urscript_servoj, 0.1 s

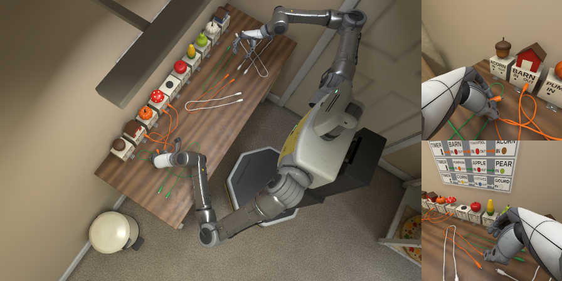R joints 5 83 -13 110 -84 39 -153, 518 -332 203, 0 54 -84, 100 0 0, 40, tips 14 23 134, 25 79 135, 6 79 135, -11 80 131. L joints 20 47 -43 114 3 -78 120, 635 289 56, 40 -32 -86, -60 -80 1, 0, tips 18 -39 122, 19 -60 123, 7 -49 68, -11 -47 60. Torso joints 766. Base. Camera 302 523 1513, 9 -28 -96, -87 -49 6
servoj([0.0956, 1.4525, -0.2324, 1.9283, -1.4736, 0.6720, -2.6695]) # right
rq_move(158) # right
set_thumb([0.014, 0.023, 0.134]) # right
set_index([0.025, 0.079, 0.135]) # right
set_middle([0.006, 0.079, 0.135]) # right
set_ring([-0.011, 0.080, 0.131]) # right
servoj([0.3554, 0.8213, -0.7542, 1.9956, 0.0578, -1.3603, 2.0963]) # left
rq_move(255) # left
set_thumb([0.018, -0.039, 0.122]) # left
set_index([0.019, -0.060, 0.123]) # left
set_middle([0.007, -0.049, 0.068]) # left
set_ring([-0.011, -0.047, 0.060]) # left
set_torso([0.766])
set_base([0.000, 0.000, 0.0000])

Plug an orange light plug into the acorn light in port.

servoj([0.0952, 1.4514, -0.2329, 1.9278, -1.4738, 0.6715, -2.6706]) # right
servoj([0.3946, 0.7790, -0.7221, 1.8688, 0.0387, -1.4197, 2.1654]) # left
set_thumb([0.021, -0.062, 0.111]) # left
set_index([0.024, -0.040, 0.111]) # left
